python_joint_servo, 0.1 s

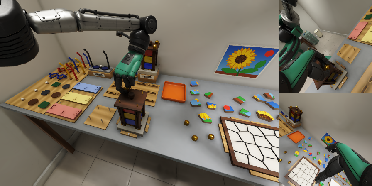R joints 126 80 -64 109 -87 105 -151, 408 -363 418, 1 0 -100, 100 -1 1, 96, tips 15 -12 123, 21 106 124, 4 106 125, -13 107 122, -28 104 102. L joints 122 17 -116 72 130 -115 -160, 483 121 178, -1 -1 -100, 87 -49 0, 14, tips 15 -31 124, 24 -60 126, 6 -60 125, -10 -43 56, -22 -42 51. Torso joints 206. Base. Head 9 33. Camera 163 14 459, 72 13 -68, 15 -99 -3
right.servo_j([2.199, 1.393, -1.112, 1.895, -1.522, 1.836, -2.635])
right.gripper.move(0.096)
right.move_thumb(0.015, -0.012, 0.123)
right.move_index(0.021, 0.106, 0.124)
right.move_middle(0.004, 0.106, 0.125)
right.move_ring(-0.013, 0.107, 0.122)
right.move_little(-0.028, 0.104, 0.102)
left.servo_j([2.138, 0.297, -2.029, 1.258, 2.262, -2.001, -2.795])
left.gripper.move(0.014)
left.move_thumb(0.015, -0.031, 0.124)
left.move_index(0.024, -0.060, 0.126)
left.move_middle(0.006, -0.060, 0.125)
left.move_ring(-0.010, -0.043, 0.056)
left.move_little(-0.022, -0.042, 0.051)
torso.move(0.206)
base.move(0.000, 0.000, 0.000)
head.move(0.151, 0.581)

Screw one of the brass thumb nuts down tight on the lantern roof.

right.servo_j([2.192, 1.402, -1.116, 1.904, -1.522, 1.827, -2.634])
left.servo_j([2.155, 0.295, -2.049, 1.246, 2.307, -1.994, -2.740])
left.gripper.move(0.012)
left.move_middle(0.006, -0.061, 0.125)
left.move_little(-0.021, -0.041, 0.051)
torso.move(0.209)
